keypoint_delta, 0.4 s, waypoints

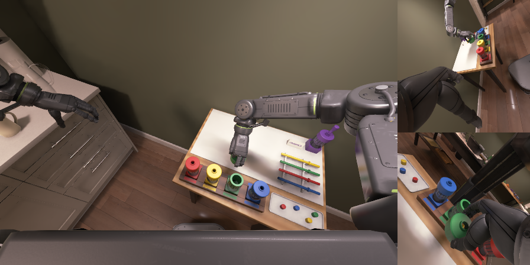R 161 563 272, -1 100 1, -20 1 -98, 52, tips 12 6 104, 20 71 105, 5 71 105, -9 36 47, -18 35 43. L -390 390 311, -1 100 0, -97 -1 -26, 81, tips 13 10 103, 18 -89 104, 3 -90 105, -11 -90 102, -24 -88 86. Base. Head 0 55. Camera 1557, 0 82 57, 100 0 0

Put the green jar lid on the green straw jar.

R490480440456500473547499519t503537491i498479497m500481495r500499500l500500500 L500500500 B500500500
